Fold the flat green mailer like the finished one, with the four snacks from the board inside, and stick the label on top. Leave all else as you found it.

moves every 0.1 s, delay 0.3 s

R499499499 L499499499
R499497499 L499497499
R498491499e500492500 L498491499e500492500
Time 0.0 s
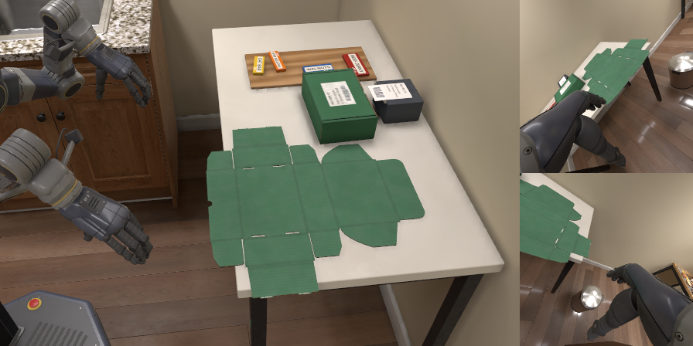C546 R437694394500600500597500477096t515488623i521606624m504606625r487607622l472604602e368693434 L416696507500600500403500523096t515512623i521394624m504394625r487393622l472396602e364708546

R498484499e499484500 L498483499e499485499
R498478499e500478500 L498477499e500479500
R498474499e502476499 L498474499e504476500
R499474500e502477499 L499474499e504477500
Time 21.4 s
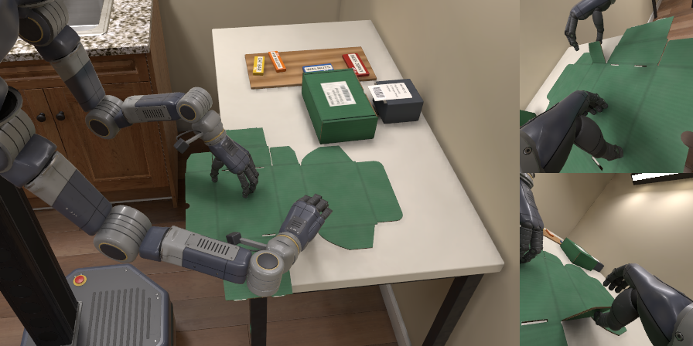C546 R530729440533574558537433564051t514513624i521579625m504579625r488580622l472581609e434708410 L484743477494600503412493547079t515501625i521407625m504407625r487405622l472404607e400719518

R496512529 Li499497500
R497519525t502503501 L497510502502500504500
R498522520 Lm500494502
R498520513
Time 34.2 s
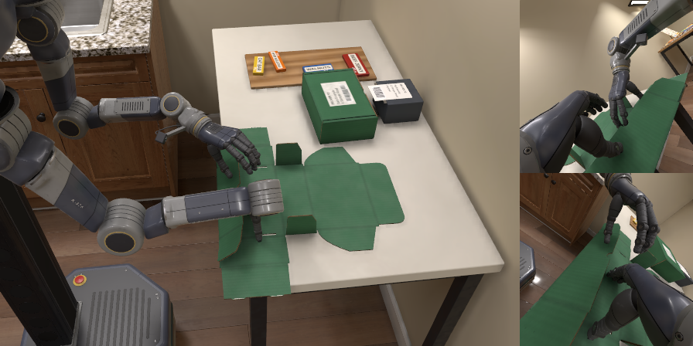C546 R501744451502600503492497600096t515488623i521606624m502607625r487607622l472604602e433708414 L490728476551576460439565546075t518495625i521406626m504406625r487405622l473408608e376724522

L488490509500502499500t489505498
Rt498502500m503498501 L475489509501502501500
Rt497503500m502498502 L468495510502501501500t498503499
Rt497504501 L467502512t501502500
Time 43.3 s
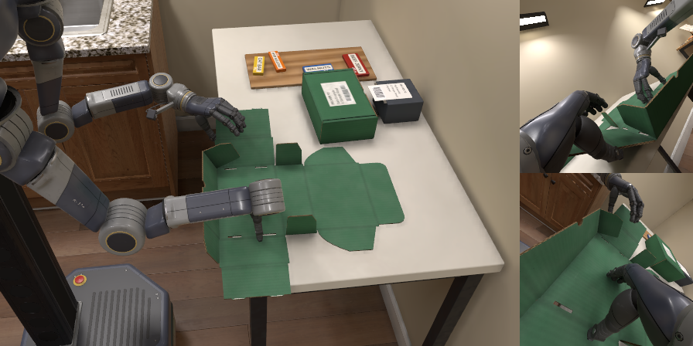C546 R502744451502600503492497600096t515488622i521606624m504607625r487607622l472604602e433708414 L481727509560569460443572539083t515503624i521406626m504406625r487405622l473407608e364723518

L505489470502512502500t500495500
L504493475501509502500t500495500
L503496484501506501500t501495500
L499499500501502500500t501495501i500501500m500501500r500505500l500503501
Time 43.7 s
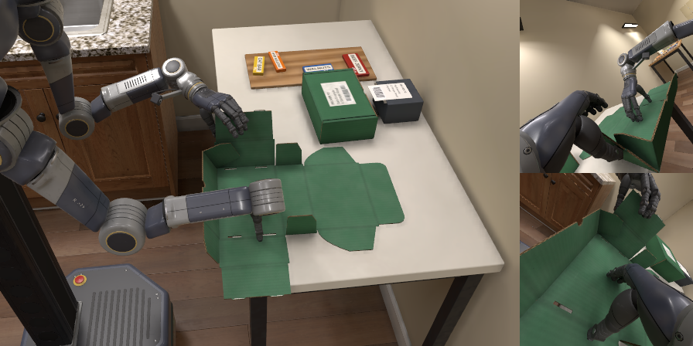C546 R502744451502600503492497600096t515488622i521606624m504606625r487607622l472604602e433708414 L482718497546573450451568554082t515503624i521406626m504406625r487405622l473406608e377724522

L494501515500498500500t501492501i500503500m500502500
L486501526500496500500t501495501i500502500
L478500529500496500500i500502500m500502500r500503500l499500500
L470496524499496501500t501505500i500498500m500498500r500495500l499493498
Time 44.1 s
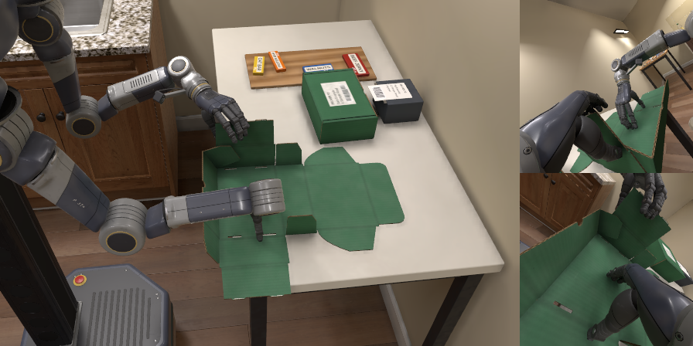C546 R502744451502600503492497600096t515488622i521606624m504606625r487607622l472604602e434708414 L482717494542574448454567558079t514500624i521406626m504406625r487408622l473409608e382724523

R496514499 L467490513500496501500t501506499m500498500
R496508499 L475481497500497500500t500504499
R496501499 L485475484500497500500
R497494499t499503500 L493477481l500497499
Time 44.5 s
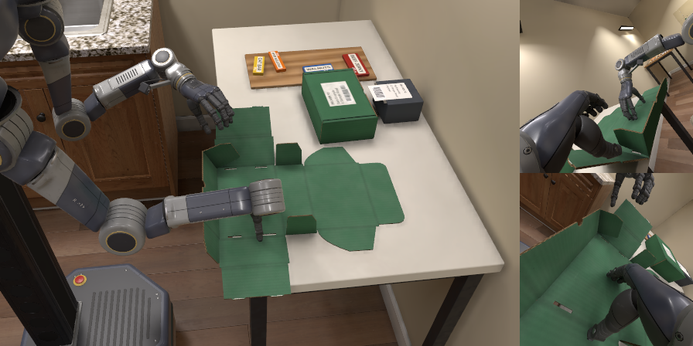C546 R502744451502600503492497600096t515488622i521606624m504606625r487607622l472604602e434708414 L471716505545574450450567554077t515499625i521407626m504407625r487408622l473409609e374724520

R497489499t502499501 L497482485500498500500
R497491500t503497501m500502499 L498490492
Rm499508498
Rt501498500m499509498
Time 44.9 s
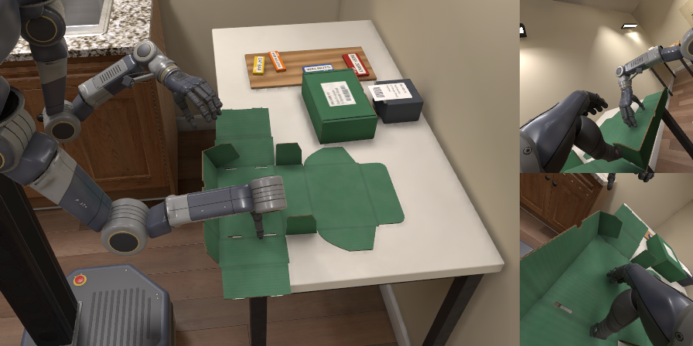C546 R501742451500600501491499600094t512492623i521606624m505597628r487607622l472604602e434708415 L466706499547574452447567553080t515501624i521406626m504406625r487405622l473405607e367724518

hold
Rm500503499
hold
L498499500
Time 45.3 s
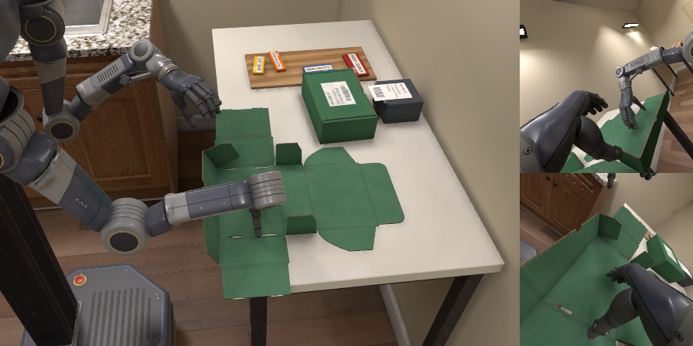C546 R501741451500600500491500600096t515489623i521606624m504605626r487607622l472604602e434708415 L465705498548574453447567552080t515501624i521406626m504406625r487405622l473404607e367724518

hold
L498500501
hold
hold
R499498500t500502501i500499500m500499500r500499500l500499500
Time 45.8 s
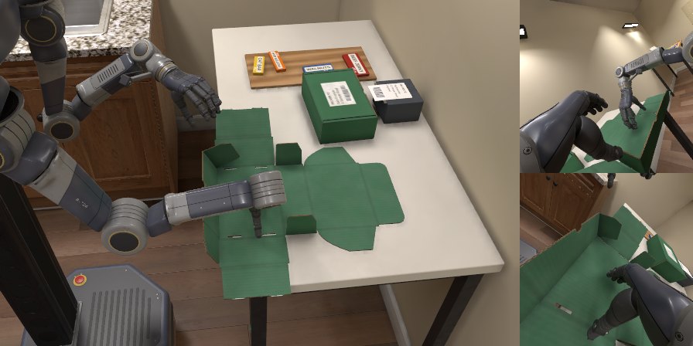C546 R501741451500600500491500600096t515488623i521606624m504606625r487607622l472604602e434708415 L465704498548574453447567552080t515501624i521406626m504406625r487405622l473404607e367723518

R500491499t500513501i500491501m500491500r500490500l500493504 Lt500508500i500491500m500491500r500491500l499494497
R501483499500501499500t500515501i500485501m500488500r500488500l500490505 Lt500511499m500488500r500489500l500492496
R501474500500502498500i500486501m500488500r500489499l500489505 Li500492499r500490499
R502467500500503498500i500488500m500488500r500489500l500489503 L501500499501501501500i500497499l500496497
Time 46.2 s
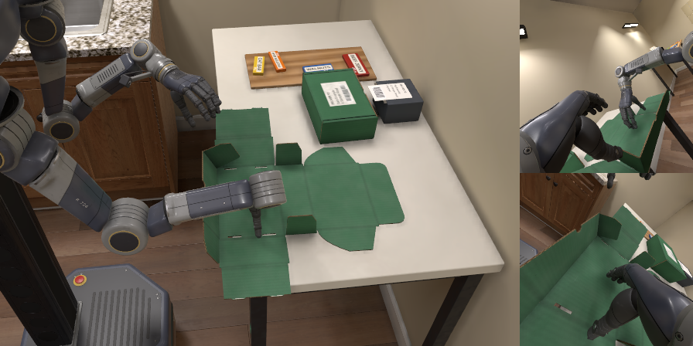C546 R501740451500600500491500600096t515489623i521604625m504606625r487606622l473602603e434708415 L465705498548574453447567552081t515501624i521405626m504405625r487405622l473404607e366723518

R504465499500503497500i500489500m500488500r500488500l500489502 L509501494506504504500i500497499
R508467497501503496500t500502498i500489500m500488500r500488500l500488500 L520503488513508508500
R515476493502503495500t500509500i500488500m500488500r500488500l500489500 L531505483519512513500
R521486490502503495500t500511500i500488500m500488500r500488500l500490500 L539506480523514516500
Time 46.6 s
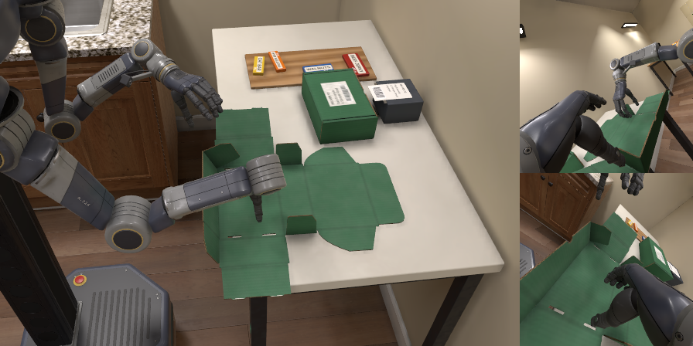C546 R502728451503600500495500600068t515505625i521586626m504589625r488590622l473587609e436706415 L466705498546576454447565554096t515512623i521395625m504394625r487393621l473397603e367724519

R524493489502503494500t500511500i500494500m500488500r500488500l500496500 L541508477525515516500
R525495488502503493500t500510500i500494500m500495500r500495500l500496500 L541510475526515516500
R526497487502503493500t500511500m500495500r500495500l500497500 L535519474523513514500
R528499486502503492500t500502500m500498500 L522537473514508508500
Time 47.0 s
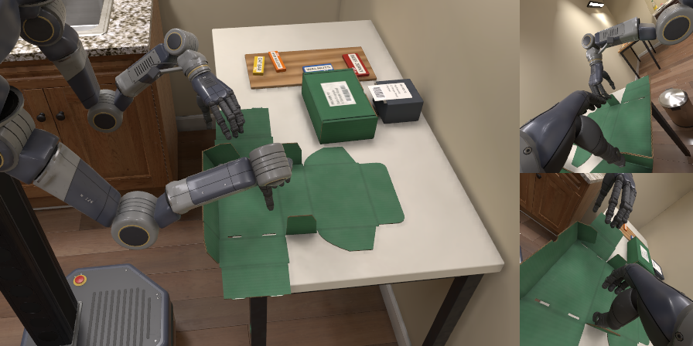C546 R510719448511599502499498600044t515513625i521572626m504574625r488575622l472574610e441702414 L480709491521594473449534579096t515512623i521394624m504394625r487393621l473399604e396721526

R527504488502502492500t501511497i500492498m500494499 L510552474506504503500
R521512492502502494500t500502500i500499500m500499500 L503556479
R515520497501502496500t500511498i500496499m500498499 L500552485500500499500
R509525500t499499501i500504501m500502500 L499543492
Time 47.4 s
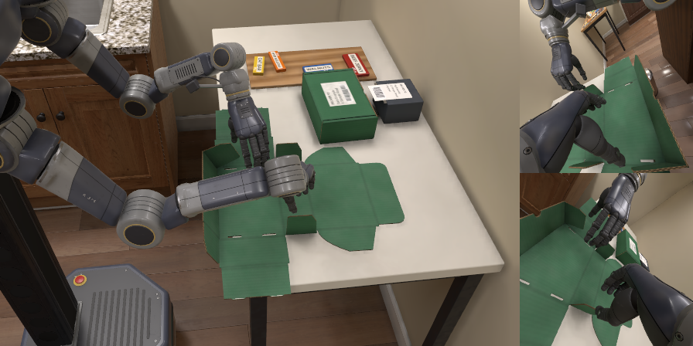C546 R524718442521598505503494600030t515522625i521567626m504568625r488568622l472570610e444698412 L493722480500600499460501592096t515512623i521394624m504394625r487393621l473399604e421708525

R504524502 L498533497
R501519503 L498524499
R500513502 L498518501
Lm499498501
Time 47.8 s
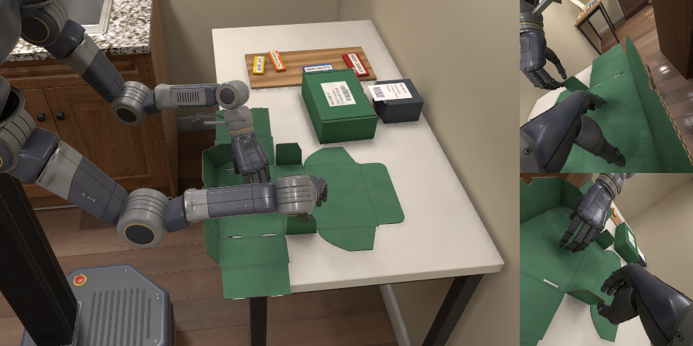C546 R530728441526596506505493600022t515529624i521565625m504566625r488568622l472570610e445697411 L493742475499600501461499592096t515512623i521394624m504394625r487393621l473399604e417711523

L498516501m499498502
Lt501500500m499497502
hold
Lm498495502
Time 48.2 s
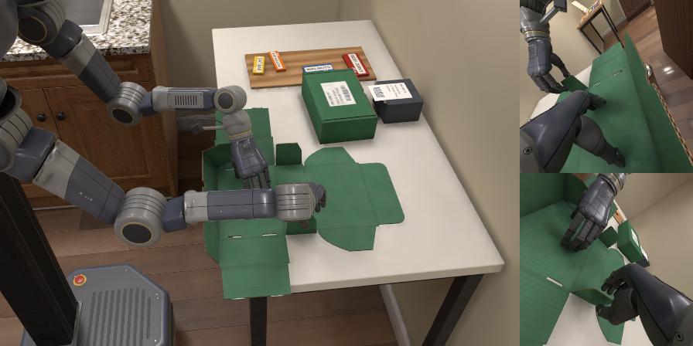C546 R530732441526596506505493600026t515527624i521567626m504567625r488568622l472570610e445697412 L494744474503600498461503592096t515513623i521394624m505396624r487393621l473399604e415712523

R500500500 Lt500498501m497495502
hold
Lm497494502
hold
Lm496493501
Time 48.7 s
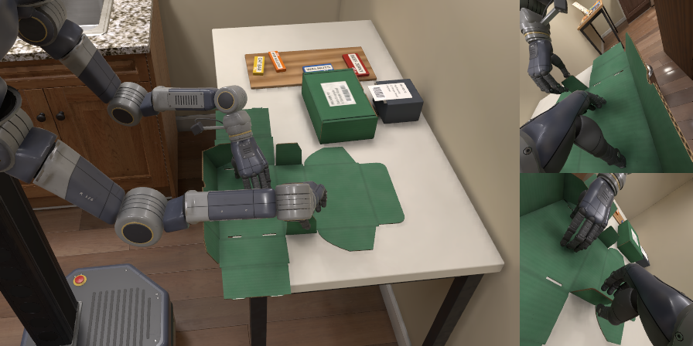C546 R530732441526596506505493600026t515526624i521567626m504567625r488568622l472570610e445697412 L494744474503600497461504592096t515513623i521394624m505396625r487393621l473399604e415712523

hold
L497517500m496492500
Lm495492500
hold
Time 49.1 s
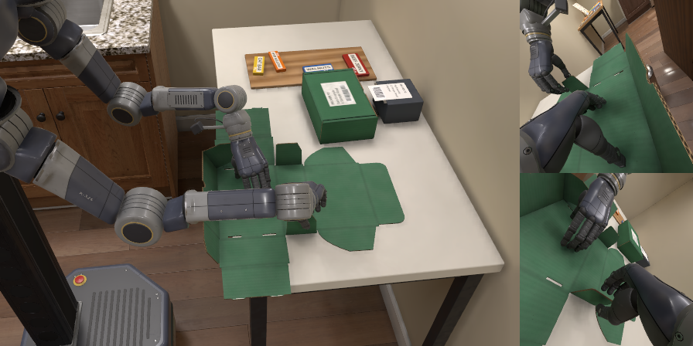C546 R530732441526596506505493600026t515526624i521567626m504567625r488568622l472570610e445697412 L494744475503600497461504592096t515512623i521394624m505396626r487393621l473399604e415712523

R502501499 Lt500499500m495491499
R503501499
R502501499501500500500
Lt500497501m498497501
Lm499500501
Lt499496501m499501501
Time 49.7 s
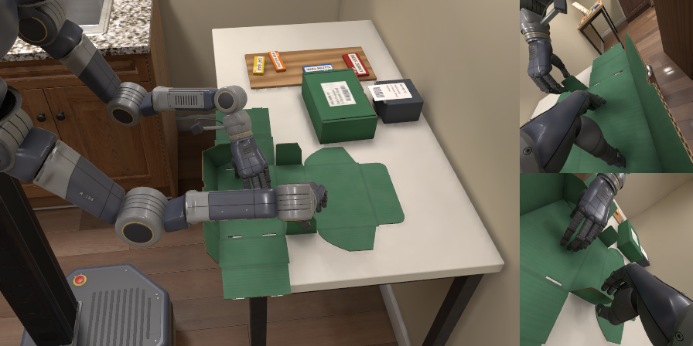C546 R531732441526596506505493600026t515526624i521567626m504567625r488568622l472570610e445697412 L494744474503600498461503592096t515514622i521394624m502390625r487393621l473399604e415712523

Rt500502500i500497500m500498500r500497500l500497500 Lt499496501m500502501
Rt500505500i500494500m500496500r500495500l500495500 Lt499495501m500503502
R500500501499500500500i500494500r500495500l500495500 Lm501504502
Rt500504500i500494499m500496500r500495500l500494500 Lt499494502m501505503
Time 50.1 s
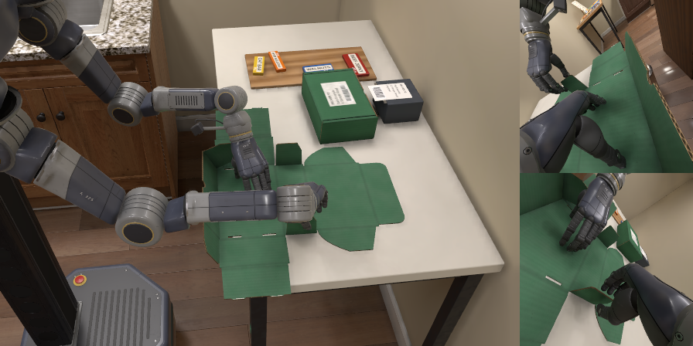C546 R531732441526596507505492600026t515527624i521567626m504567625r488568622l472570610e445697411 L494744474503600498461503592096t515514622i521394624m502388624r487393621l473399604e415712523

Rt500504500i500494499m500496500r500495500l500494500 Lt499493502m501506503
Rt500504500i500495500m500496500r500495500l500494500 Lt499492502m501508503
Rt500504500i500496500m500496500r500494500l500494500 Lt499492502m501509503
Rt500504500i500496500m500496500r500494500l500494500 Lt499491502m502510503
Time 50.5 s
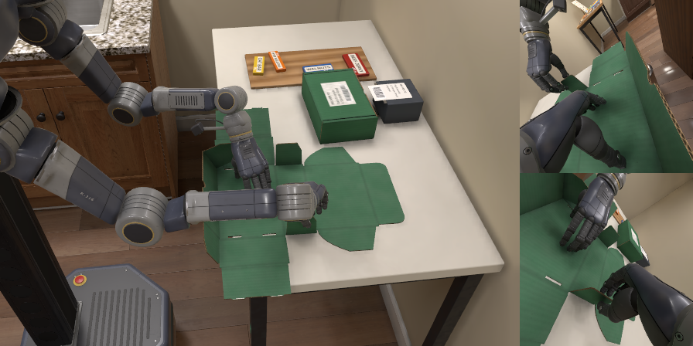C546 R531732441526596506505493600014t515532624i521560625m504563625r488561622l472563610e445697412 L494744474503600498460503592096t515514622i521394624m503388624r487393621l473399604e415712523

R501500500499500500500t500504500i500495500m500496500r500494500l501494500 Lt499492502m502511503
R498498500499500498500t500505500i500496500m500496500 Lt499493501m502512503
R493496501498500496500t500505500i500497500m500496500 Lm502513503
R486493500497500492500t500500499i500499500m500495500 Lt498494501m501514503
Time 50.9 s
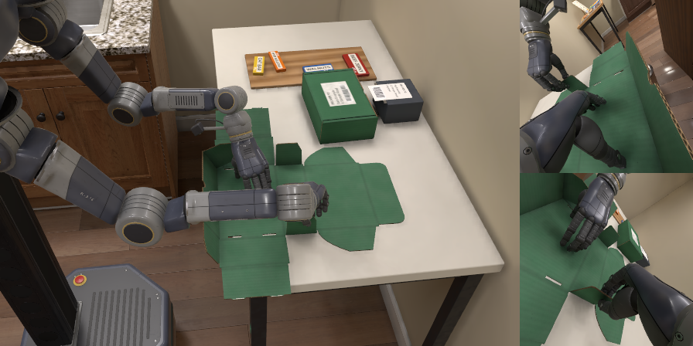C546 R531732441526596506505493600004t515536624i521554625m504557625r488554622l472556610e445697412 L494744474503600498460503592096t516514622i521394624m503388624r487393621l473398604e415712523

R480491500497500489500t501506498i499497499m500499499r500497500l500497500 Lm501515503
R477492500498501488500t503520493i499490496m500496498 Lt497494501m501516503
R477494499499501488500t505531486i498484493m500494496 Lm501516503
R476497499500501488500t505534483i498482491m500492495r501493496 Lm501517503
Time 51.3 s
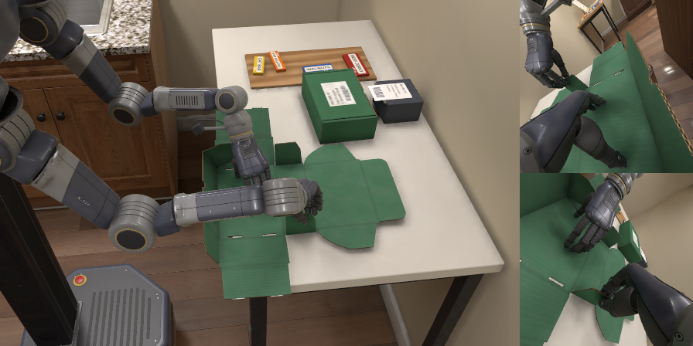C546 R527730441535594502504496600001t514537625i521552626m504554626r488551622l473552610e441702412 L494744474503600498460503592096t516514622i521394624m504389624r487393621l473398604e415712523

R475499500500503488500i500480491m501491495r502491496 Lm500518503
R475502503499506489500t506533483i501480490 Lt497493501m499518503
R475505505498509489500i498482491r502492496 Lm498518503
R475509506498510490500 Lm497518503
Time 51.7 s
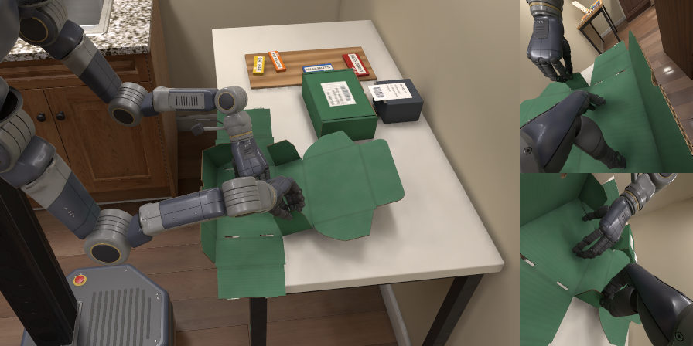C546 R518727440553585500506496600000t513540624i520552625m503554625r486551623l473550610e426713412 L494744474502600498461503592096t515514622i521394624m507390624r487393621l473398604e415712523

R476514507498511490500 Lm497517503
R479519507498511491500 Lt501495501
R481523506498510493500 Lm496514503
R484525503498507497500t507535482r502493497 Lt501496501m496512503
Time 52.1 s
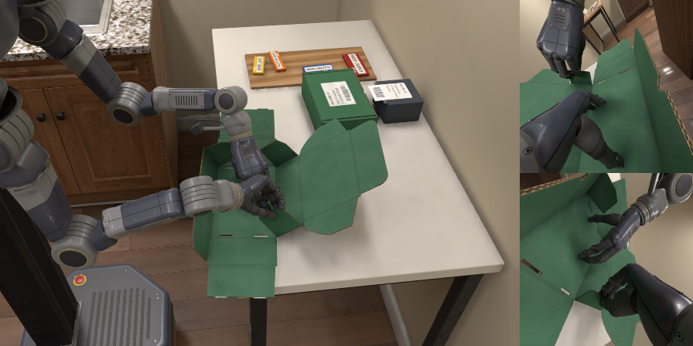C546 R508728442568573490518496598000t513540624i523550625m505554625r486552622l473550610e406722415 L494744474503600498462503592096t513512622i521394624m508395625r487393621l473398603e415712522

R488527500499504501500 Lt502496501m496510503
R493525499t507535482r503493497 L498511502m496508503
R498521497 L498503503t503497501m497506503l499498499
R501517497 L499497506t503499501m498504503
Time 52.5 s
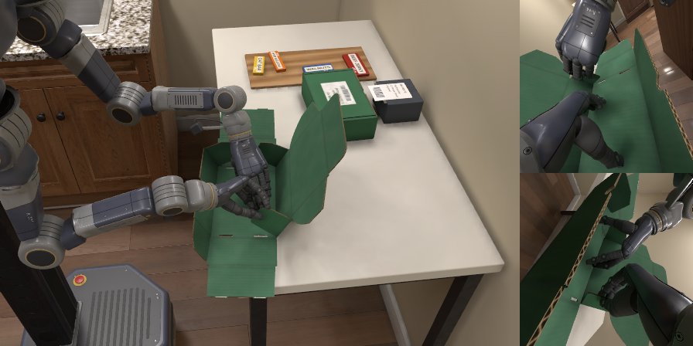C546 R501732444576562480529496596000t511540624i523550625m505553624r486555623l473550610e388724416 L494744474503600498461504592096t512511622i521394624m505400625r487393621l473398603e415712523

L500491511t501503500m499503501
R504513497r501495498 L500491509t500504500m500500499
Lm502493498
Lm502491498
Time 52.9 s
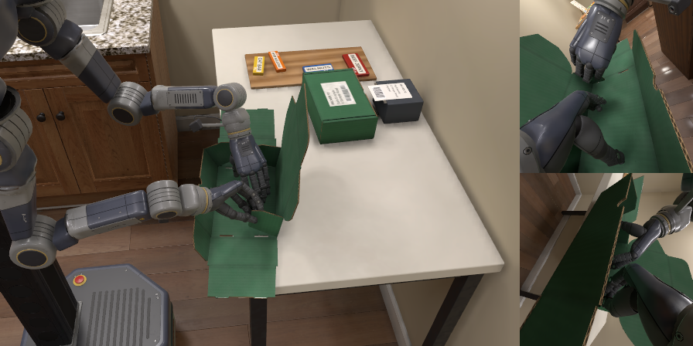C546 R499735444575562479530496595000t511540624i523551625m505553624r487554622l473550610e383724416 L493742476501600499461501592095t516509623i521394624m501403628r487393621l472396603e415712523

Lm502493498
hold
hold
R498508499 Lm500499500
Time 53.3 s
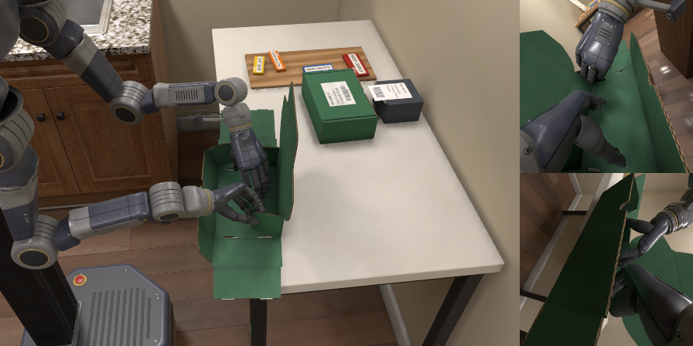C546 R499736443575563479530496595000t511540624i523551625m505553624r488554622l473550610e383724416 L493740478500600500461500592096t515512623i521394624m503396626r487393621l472396602e416712524

R495508499
R494507499 L500500500
R494505500
R495505500
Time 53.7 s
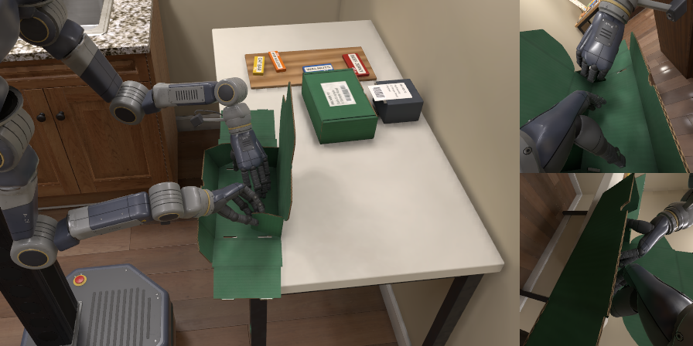C546 R499737443575563479530496595000t511540624i523551625m505553624r488554622l473550610e383724416 L493741478500600500461500592096t515512623i521394624m504394625r487393621l472396602e416712524

hold
hold
hold
L499486500t500499500i500501500r500505500l500503502
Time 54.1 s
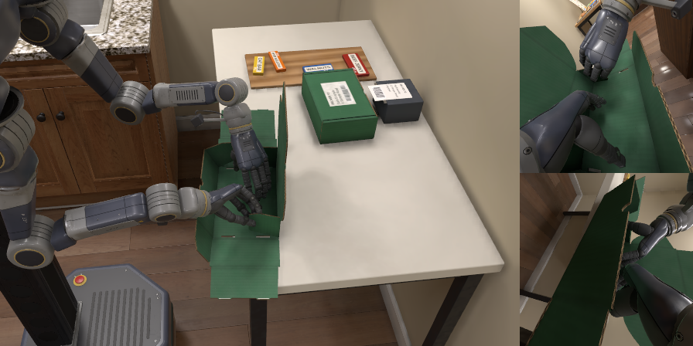C546 R497737443575563479530496595000t510540624i523551625m505553624r488554622l473550610e381724416 L493741478500600500461500592096t515512623i521394624m504394625r487393621l472396602e416712524

L499470500t500490503i499505502m500503501
L499453503t500497501i500502501m500503500l500502501
L498444509499501499500t500498501i500502501m500504500
L497451527498504497500e513489514
L494465546497506496500
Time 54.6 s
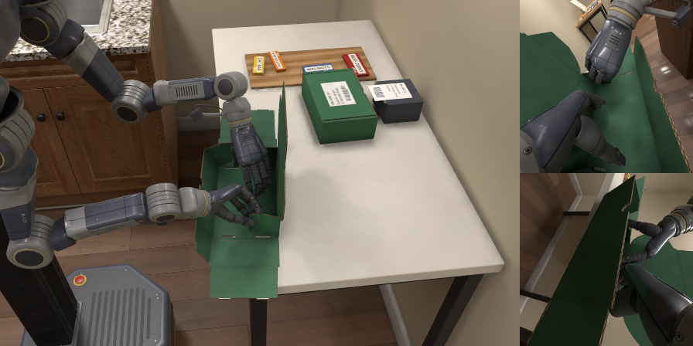C546 R497737443575563479530496595000t510540624i523551625m505553624r488554622l473550610e380724416 L493734478500600500461500592096t515510624i521396625m504394626r487397621l472398604e417711524

L493477558497508495500
L492484563497509494500
L492487564496508494500
L493489563495508494500
